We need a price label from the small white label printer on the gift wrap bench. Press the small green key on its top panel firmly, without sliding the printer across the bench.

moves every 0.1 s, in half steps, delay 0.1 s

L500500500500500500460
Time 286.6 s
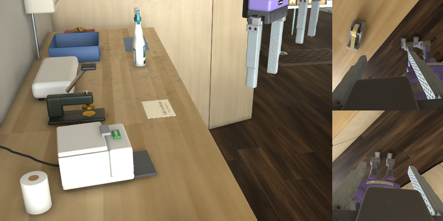C524 R587564503500600500559500581080e664554478 L542561422500600500559500581080e624548402

L487504511503494503460
L468508529507488508460
L447516549510482511460
L434524564512478515460
L428530571512476517463
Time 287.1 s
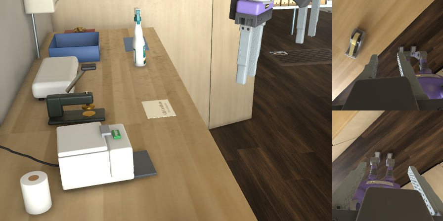C524 R587564503500600500559500581080e664554478 L534564430493600505551499586030e621550404

L428532571514476516500
L430534570514476516500
L430538570514476516500
L431542568514476516500
L431546568514476516500
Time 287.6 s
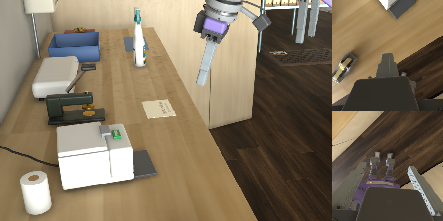C524 R587564503500600500559500581080e664554478 L514574449476596513530494595000e615553408

L432548565514476516500
L433548562512476517500
L433550561512476515500
L434554560514476514500
L433556556514476516500
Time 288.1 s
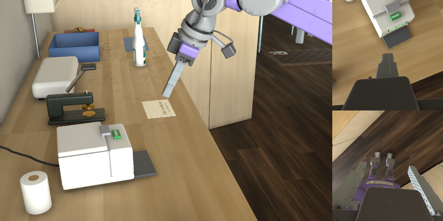C524 R587564503500600500559500581080e664554478 L496587466460590517509485598000e610556412

L432556552512476517500
L433556545512476517500
L436554540514476516500
L445544531514478514500
L457534522511482513500
